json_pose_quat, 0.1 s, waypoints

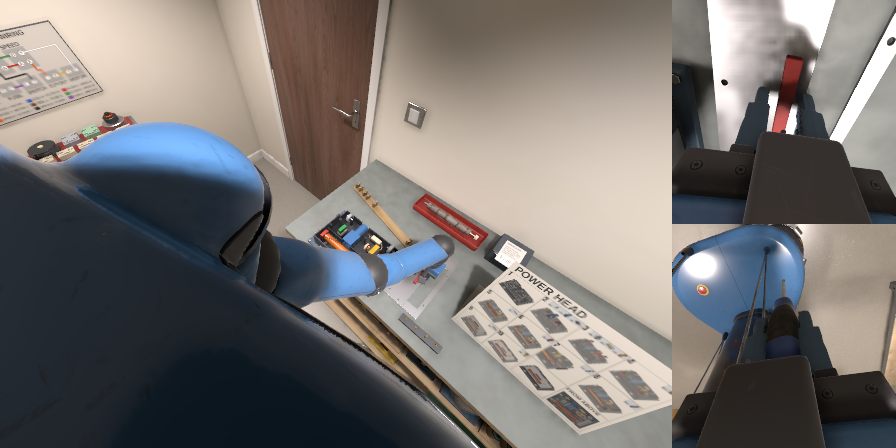R 140 -219 797, 0 0 -100, -9 -100 0, 30. L 574 66 838, 0 -1 -100, -2 -100 1, 30. Base. Head 44 56. Camera 82 49 1728, 40 39 -83, 70 -72 0
{"right": {"position": [0.140, -0.219, 0.797], "rotation": [0.001, -0.999, 0.043, -0.001], "gripper": 0.030}, "left": {"position": [0.574, 0.066, 0.838], "rotation": [0.003, 1.000, -0.008, 0.000], "gripper": 0.030}, "base": [0.000, 0.000, 0.000], "head": [0.769, 0.975]}

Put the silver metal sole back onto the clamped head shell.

{"right": {"position": [0.139, -0.219, 0.796], "rotation": [-0.003, -0.999, 0.043, 0.000], "gripper": 0.000}, "left": {"position": [0.575, 0.066, 0.839], "rotation": [0.000, 1.000, -0.007, 0.003], "gripper": 0.000}, "head": [0.766, 0.962]}
